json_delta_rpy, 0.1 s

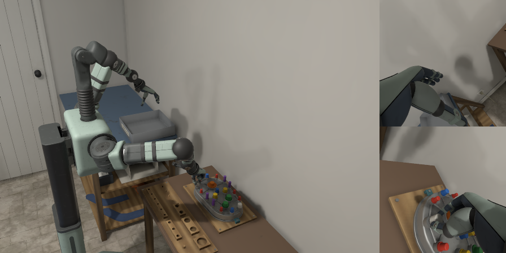R 526 -147 86, 0 0 -100, 94 34 0, 6, tips 13 27 104, 13 54 105, 6 38 53, -9 36 47. L 462 333 346, 0 0 -100, -100 0 0, 81, tips 13 10 103, 18 -89 104, 3 -89 105, -11 -90 102. Base. Camera -140 -1276 1108, 42 78 -47, 89 -46 3

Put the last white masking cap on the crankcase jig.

{"right": {"position": {"x": 0.0, "y": 0.0, "z": -1.5}, "grip": 0.00}}
